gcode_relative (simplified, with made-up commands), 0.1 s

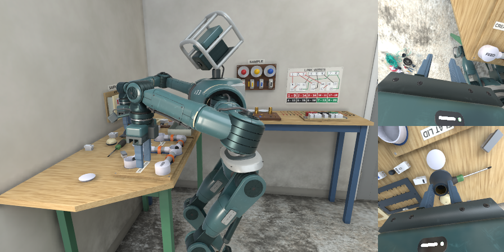R 487 -186 965, 1 0 -100, 34 94 0, 32. L 325 384 1002, 5 -2 -100, -31 -95 0, 42. Base. Camera 220 1024 1277, -5 -96 -26, -100 7 -4

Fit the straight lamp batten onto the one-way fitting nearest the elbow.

T1 G91 G1 X-21.8 Y-4.9 Z0.2 A0.1 B0.0 C0.7 S0.8
